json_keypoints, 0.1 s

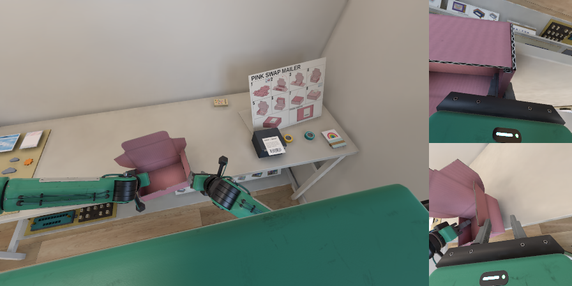R 444 -11 884, 70 36 -62, 1 -87 -48, 44. L 510 230 822, 58 4 -82, -6 100 0, 9. Base. Head -12 55. Camera 123 -14 1548, 56 -12 -82, -21 -98 0
{"right": {"points": [360.7, -54.1, 958.7, 444.0, 16.4, 899.5, 444.9, -39.3, 868.6]}, "left": {"points": [440.5, 224.8, 919.8, 508.7, 244.0, 821.9, 510.5, 215.1, 821.7]}, "base": [0.0, 0.0, 0.000], "head": [-0.209, 0.959]}

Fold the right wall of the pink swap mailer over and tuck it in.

{"right": {"points": [387.7, -38.1, 953.2, 471.2, 35.5, 898.2, 471.4, -18.6, 863.6]}, "left": {"points": [434.9, 224.5, 913.5, 507.2, 235.0, 817.8, 507.2, 215.0, 817.6]}}
